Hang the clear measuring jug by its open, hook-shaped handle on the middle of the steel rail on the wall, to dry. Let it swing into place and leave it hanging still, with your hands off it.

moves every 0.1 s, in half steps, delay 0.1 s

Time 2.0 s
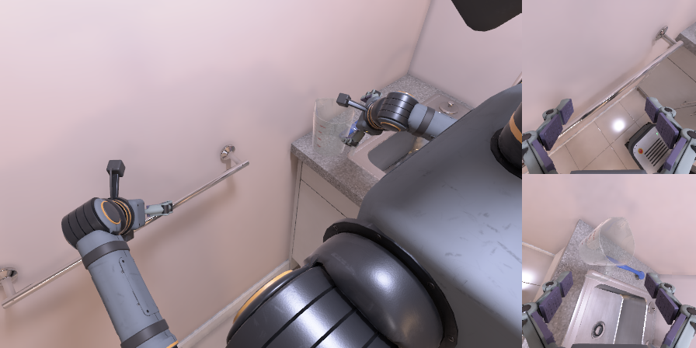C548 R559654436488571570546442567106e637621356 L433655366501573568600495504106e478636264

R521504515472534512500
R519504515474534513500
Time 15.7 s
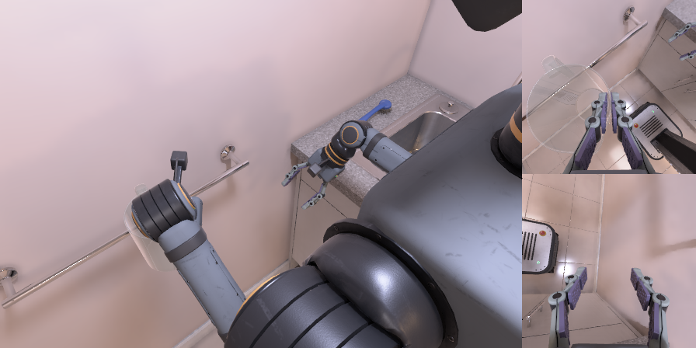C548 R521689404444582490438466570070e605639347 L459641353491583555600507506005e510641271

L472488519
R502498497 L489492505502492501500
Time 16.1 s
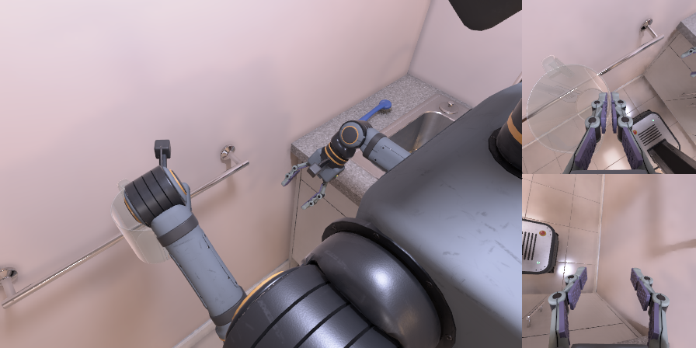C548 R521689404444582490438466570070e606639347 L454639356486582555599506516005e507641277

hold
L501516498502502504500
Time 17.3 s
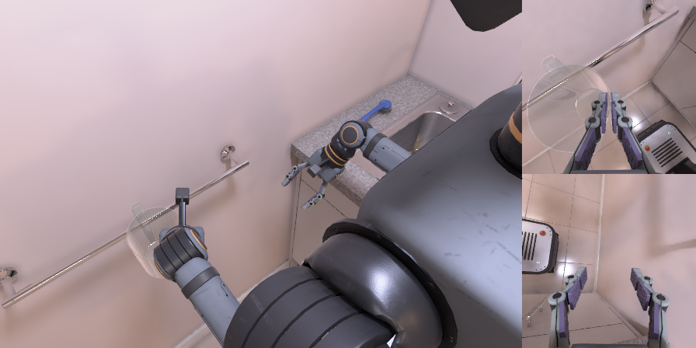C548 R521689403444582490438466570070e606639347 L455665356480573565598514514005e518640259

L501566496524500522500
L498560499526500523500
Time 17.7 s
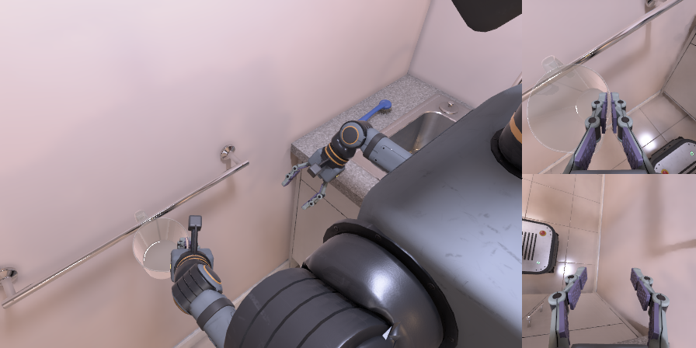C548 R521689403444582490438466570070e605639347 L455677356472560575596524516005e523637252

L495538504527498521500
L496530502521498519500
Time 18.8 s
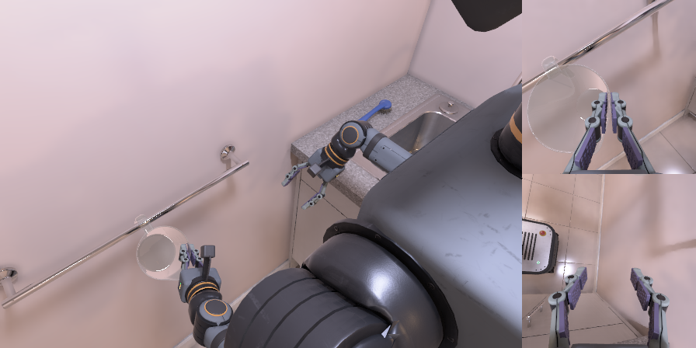C548 R521689403444582490438466570070e605639347 L454687358463537585590536524005e523637250

hold
L501498498500500500540
L501498498500500500540
L501498498502500501540
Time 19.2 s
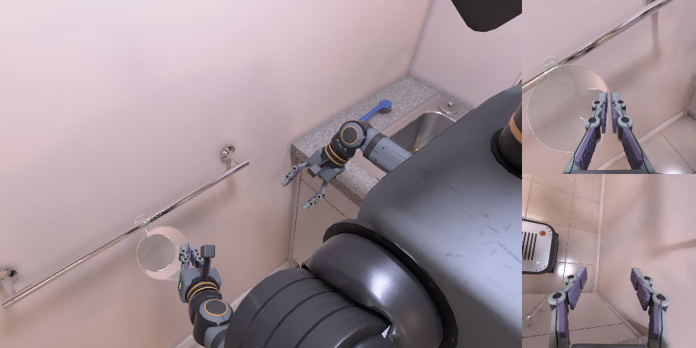C548 R521689403444582490438466570070e605639347 L454687358463538585591535523005e523637250

L501496498502502501540
L500498497500500500538
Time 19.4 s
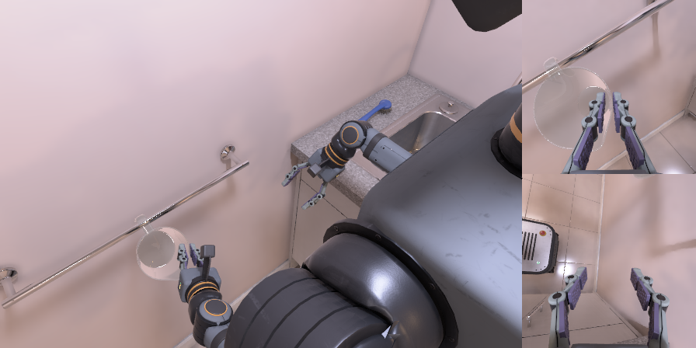C548 R521689403444582490438466570070e605639347 L454686358463537585590536524017e523637250

L500498497500500500500
hold
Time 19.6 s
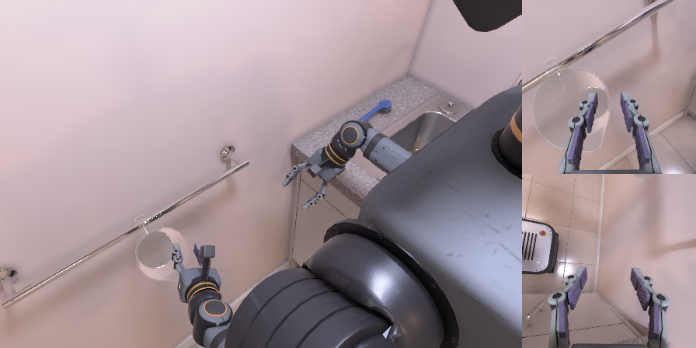C548 R521689403444582490438466570070e605639347 L454686358463537585591535523044e523637250

hold
L505494493
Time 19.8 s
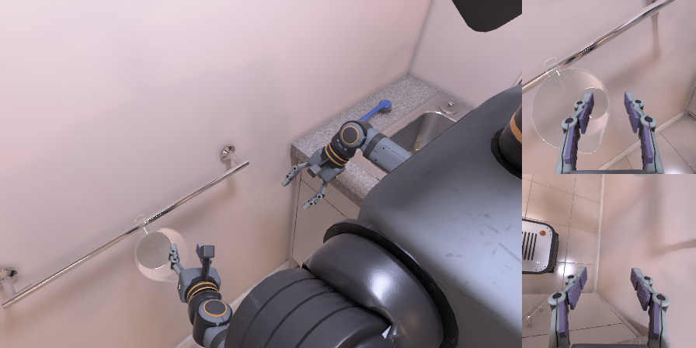C548 R521689403444582490438466570070e605639347 L454686358463537585590536523050e523637250

L510482485
L519466472
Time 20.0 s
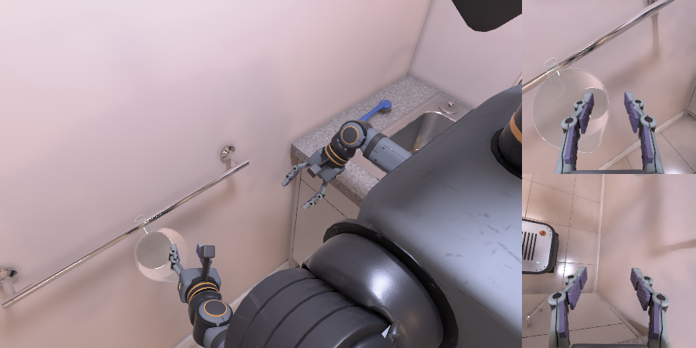C548 R521689404444582490438466570070e605639347 L454686357463537585590536523050e523637250

L528448456
L541444441
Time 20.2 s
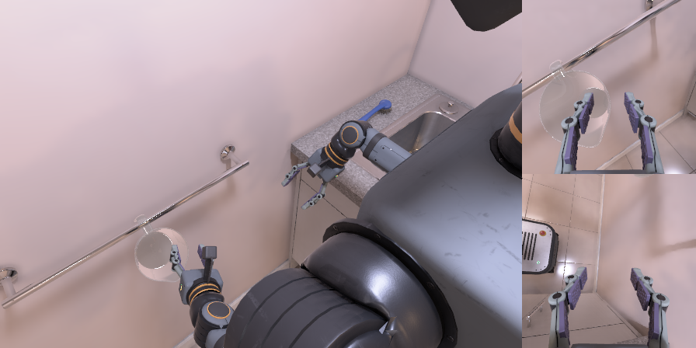C548 R521689404444582490438466570070e605639347 L456683355463537585590536523050e525636248

L551450431
L558466424
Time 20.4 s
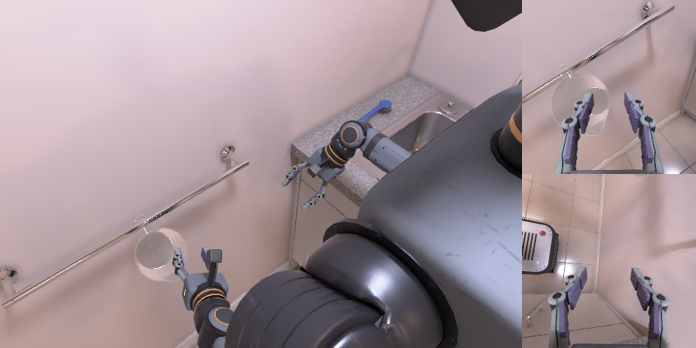C548 R521689403444582490438466570070e605639347 L460678349463538585590536523050e529633242

L561480423
L555488431
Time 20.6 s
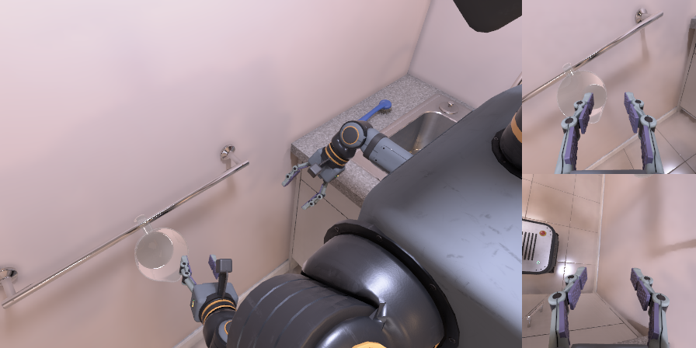C548 R521689403444582490438466570070e605639347 L465675342463538585591536523050e534628236

L542494447
L527496465
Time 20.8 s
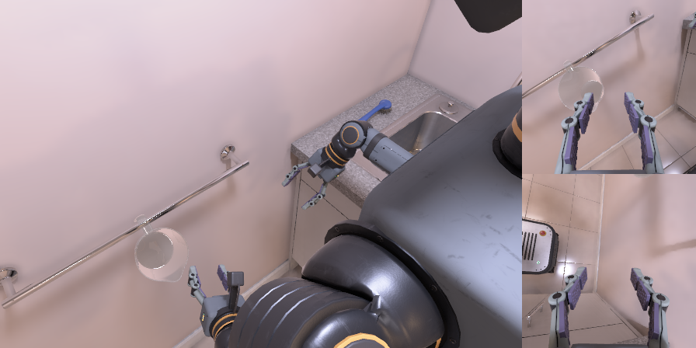C548 R521689403444582490438466570070e605639347 L470674336463538585590536523050e538623231

L513498482
hold
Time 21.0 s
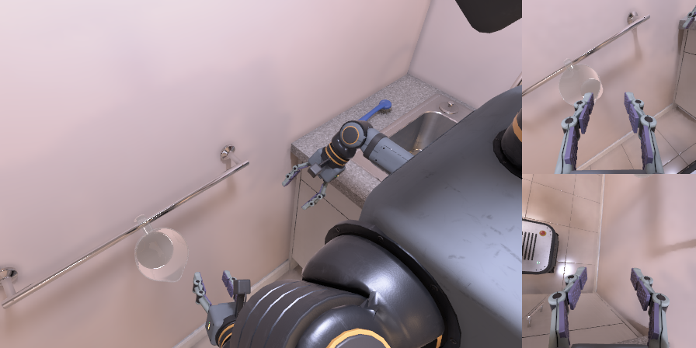C548 R521689403444582490438466570070e605639347 L472674334463537585590536524050e540620228

hold
hold
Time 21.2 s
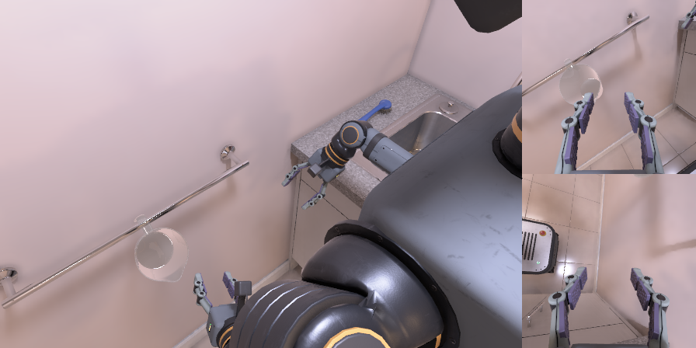C548 R521689403444582490438466570070e605639347 L472674333463537585590536523050e541619228

hold
hold
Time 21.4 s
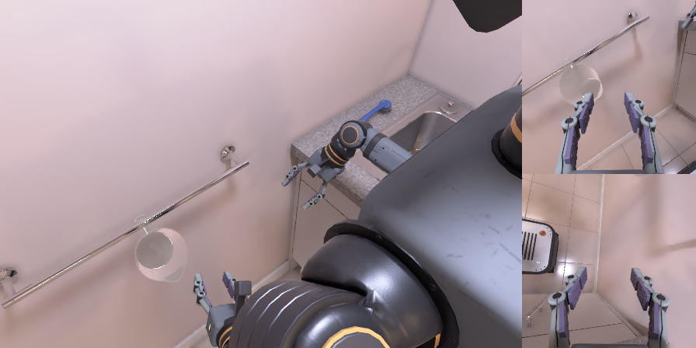C548 R521689403444582490438466570070e605639347 L472674333463537585590536523050e541619228

hold
hold
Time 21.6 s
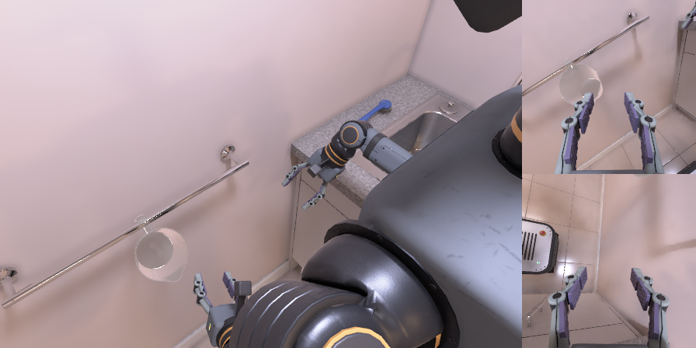C548 R521689403444582490438466570070e605639347 L472674333463537585590536523050e541619228

hold
hold
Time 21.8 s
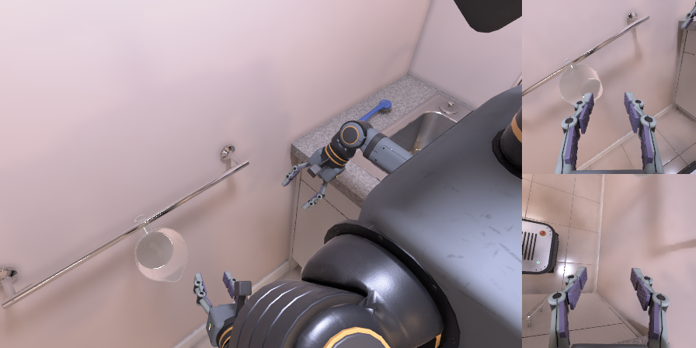C548 R521689403444582490438466570070e605639347 L472674333463537585590536523050e541619228

hold
hold
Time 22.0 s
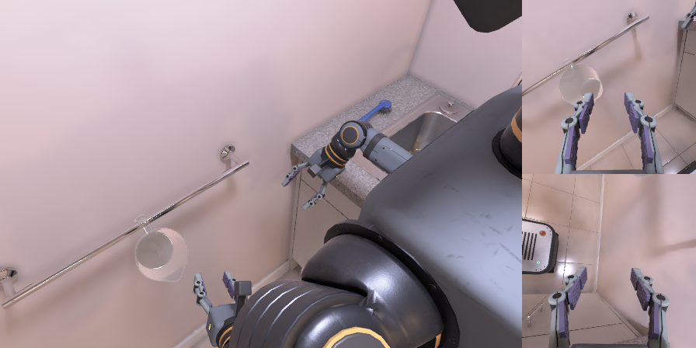C548 R521689403444582490438466570070e605639347 L472674333463537585590536523050e541619228

done
